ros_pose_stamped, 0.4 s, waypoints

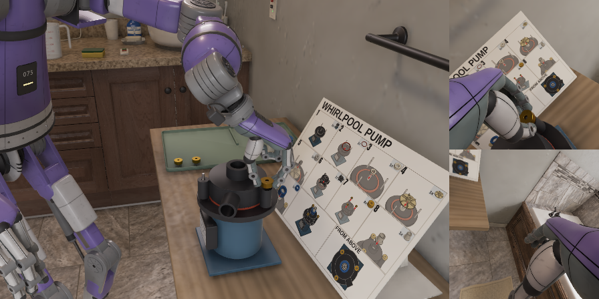R 392 -344 221, 0 0 -100, 100 0 0, 96, tips 15 -12 123, 21 106 124, 4 106 125, -13 107 122. L 611 43 204, 0 0 -100, -85 -52 0, 18, tips 16 -28 124, 24 -61 125, 6 -61 125, -10 -40 63. Base. Camera 828 -571 596, -40 80 -45, 89 45 1
right_pose: {position: {x: 0.3915, y: -0.3440, z: 0.2215}, orientation: {x: -0.707, y: -0.707, z: 0.000, w: 0.000}}
right_gripper: {position: 0.0960}
right_thumb: {thumb_x: 0.0150, thumb_y: -0.0120, thumb_z: 0.1231}
right_index: {index_x: 0.0211, index_y: 0.1056, index_z: 0.1242}
right_middle: {middle_x: 0.0040, middle_y: 0.1063, middle_z: 0.1253}
right_ring: {ring_x: -0.0125, ring_y: 0.1067, ring_z: 0.1216}
left_pose: {position: {x: 0.6110, y: 0.0432, z: 0.2043}, orientation: {x: -0.872, y: 0.490, z: -0.001, w: 0.001}}
left_gripper: {position: 0.0183}
left_thumb: {thumb_x: 0.0165, thumb_y: -0.0276, thumb_z: 0.1241}
left_index: {index_x: 0.0238, index_y: -0.0609, index_z: 0.1252}
left_middle: {middle_x: 0.0062, middle_y: -0.0609, middle_z: 0.1246}
left_ring: {ring_x: -0.0098, ring_y: -0.0404, ring_z: 0.0632}
base: {forward: 0.0000, left: 0.0000, turn_left: 0.000}

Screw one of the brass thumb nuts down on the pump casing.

right_pose: {position: {x: 0.3914, y: -0.3445, z: 0.2217}, orientation: {x: -0.707, y: -0.707, z: 0.000, w: 0.000}}
left_pose: {position: {x: 0.6103, y: 0.0433, z: 0.2040}, orientation: {x: -0.608, y: 0.794, z: 0.001, w: 0.000}}
left_gripper: {position: 0.0033}
left_thumb: {thumb_x: 0.0158, thumb_y: -0.0460, thumb_z: 0.1188}
left_index: {index_x: 0.0216, index_y: -0.0500, index_z: 0.1221}
left_middle: {middle_x: 0.0054, middle_y: -0.0521, middle_z: 0.1214}
left_ring: {ring_x: -0.0098, ring_y: -0.0403, ring_z: 0.0590}
base: {forward: 0.0000, left: 0.0001, turn_left: 0.000}
